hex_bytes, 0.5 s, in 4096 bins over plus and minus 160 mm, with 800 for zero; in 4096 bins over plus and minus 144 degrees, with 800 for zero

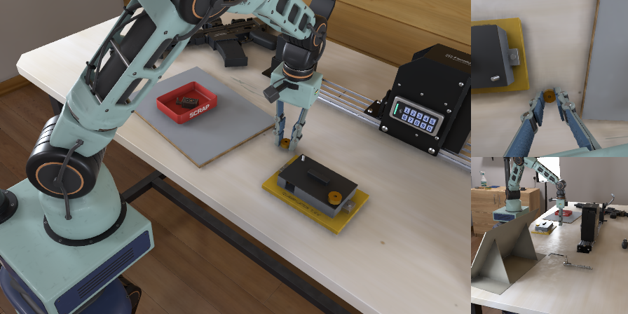R 145 670 793, -1 100 1, -87 -1 49, 24. Base. Camera 697, 2 68 73, 100 -4 0

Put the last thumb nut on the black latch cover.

879789560801802677FF4800800800
